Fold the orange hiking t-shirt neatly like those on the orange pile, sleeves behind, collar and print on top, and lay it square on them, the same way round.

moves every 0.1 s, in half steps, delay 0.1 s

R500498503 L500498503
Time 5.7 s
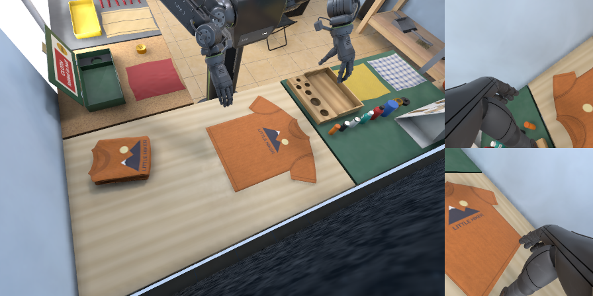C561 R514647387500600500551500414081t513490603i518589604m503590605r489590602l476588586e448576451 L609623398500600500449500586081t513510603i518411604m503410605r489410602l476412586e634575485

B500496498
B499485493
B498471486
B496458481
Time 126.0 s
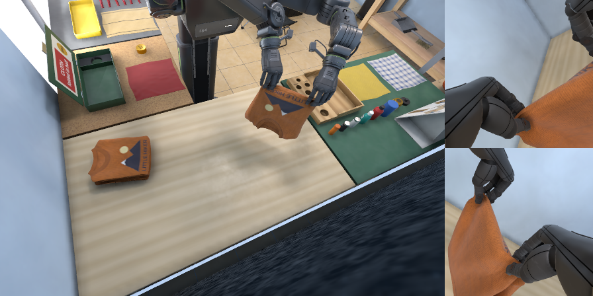C561 R554629382504598482518482403002t515531605i517547607m504544605r489539603l477540592e481556406 L587628367494598482536519591003t511472605i518457606m502457606r489461602l477460592e618605465

R517488488497472500500 L529488519499472499500
R517488488499474499500 L526488519499474501500
R515488490499476499500e482518478 L524488518499476501500
R514490491499478499500e484524474 L522490518499478501500
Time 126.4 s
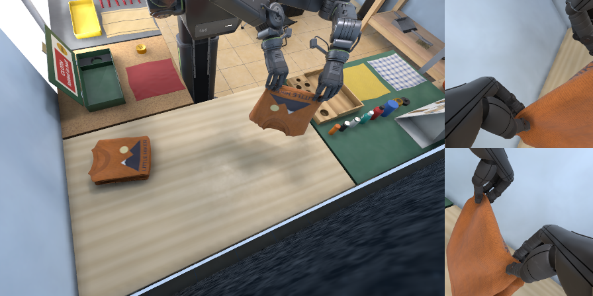C561 R558627380507598482533480408002t516531605i517547607m504544605r489539603l477540592e477557402 L592627370496598480520520596003t511472605i518457606m502457606r489461602l477460592e620604470

R514492491499478499500e485526475 L520490514500478500500
R511492491499480499500e488520480 L516492512500480500500e505488513
R510492493499484499500 L514492511500484500500
R506494497499490499500 L509494508500490500500
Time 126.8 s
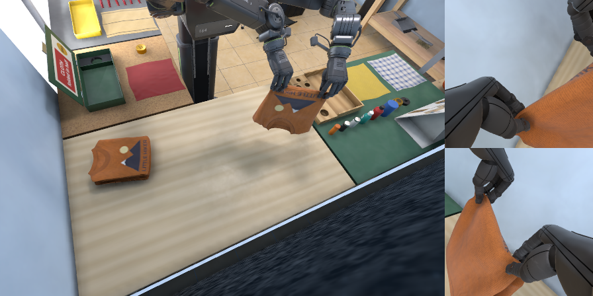C561 R561626378509598482544480413002t516531605i517547607m504544605r489539603l477540592e475561399 L596626372498598480508520598003t511472605i518457606m502457606r489461602l477460592e621603474

hold
hold
L497498500500498500500
L496498502
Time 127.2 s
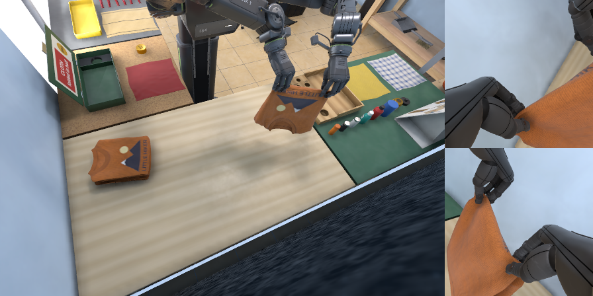C561 R562625378510598482547479414002t516531605i517547607m504544605r489539603l477540592e474561398 L597625373499598480505521598003t510472605i518457606m502457606r489460602l477460592e622602475

hold
hold
hold
hold
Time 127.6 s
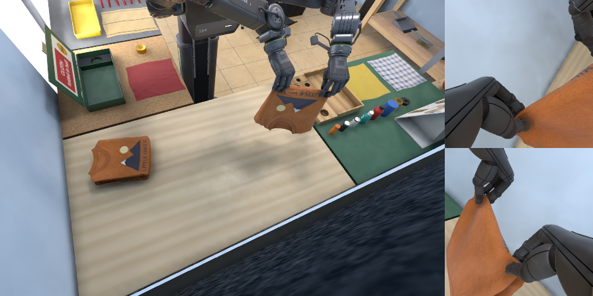C561 R562625378510598482547479414002t516531605i517547607m504544605r489539603l477540592e474561398 L597625373499598479505521598003t510472605i518457606m502457606r489460602l477460592e622602475

hold
B502503500
B510511500
B521522500
B531531500
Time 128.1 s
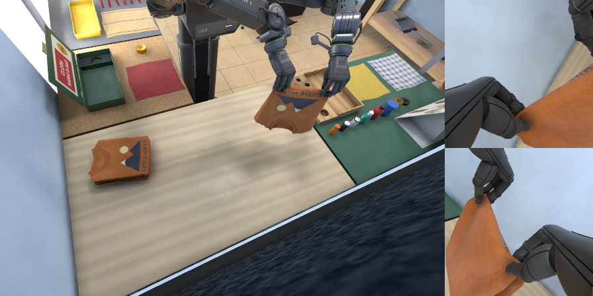C561 R563625377511598482547479414002t516531605i517547607m504544605r489539603l477540592e476561397 L598624373500598479505521598003t510472605i518457606m502457606r489460602l477460592e624602474

B535536500
B533534500
B526527499
L486490509 B515515499
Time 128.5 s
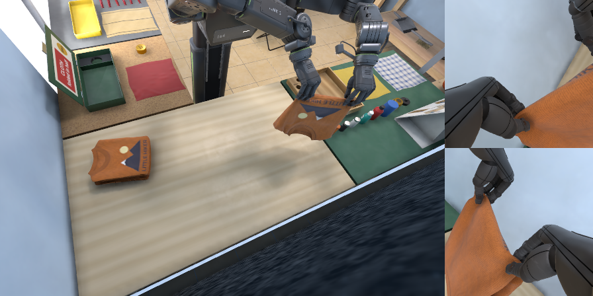C561 R584626369510598482547480414002t516531605i517547607m504544605r489539603l477540592e495562390 L619626365499598480505520598003t510472605i518457606m502457606r489460602l477460592e642602467

B504505498
B499499493
L492496503499500499500 B499499485
B500499476
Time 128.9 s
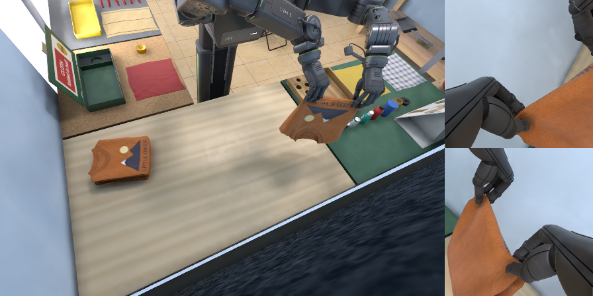C561 R586625368510598481546479414002t516531605i517547607m504544605r489539603l477540592e498561389 L621625363499598479506521598003t510472605i518457606m502457606r489460602l477460592e647601464

B500500468
B500500461
B500501454
B500500447
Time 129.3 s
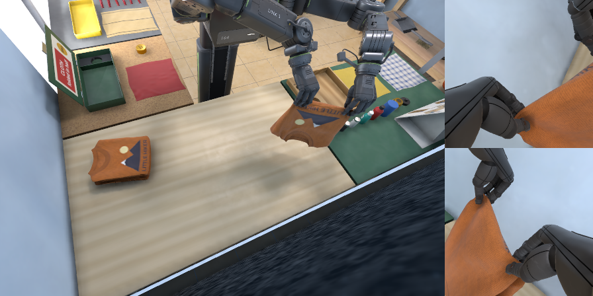C561 R576626362508598481538479410002t516531605i517547607m504544605r489539603l477540592e490562391 L610626354497598479515521597003t511472605i518457606m502457606r489460602l477460592e645602453

B500500440
B500500434
B500500430
B500500426
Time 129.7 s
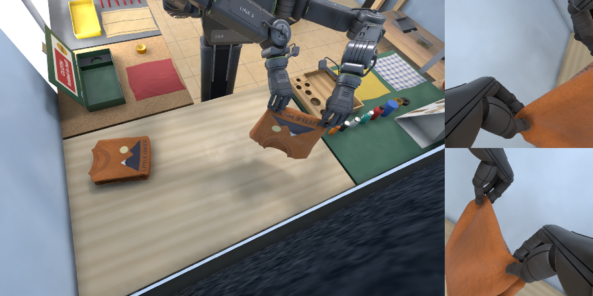C561 R553625354505598480522479405002t516531605i517547607m504544605r489539603l477540592e474561398 L586625340494598480531521593003t511472605i518457606m502457606r489461602l477460592e637602432

B500500422
B500500419
B500500417
B500500416
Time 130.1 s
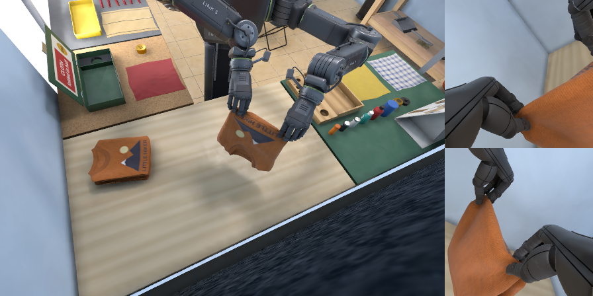C561 R522625350500598479499479402002t515531605i517547607m504544605r489539603l477540592e455561410 L551625329489598482552521583003t512472605i518457606m502457606r489461602l477460592e622602406

B500500416
B500500417
B500500418
B500500420
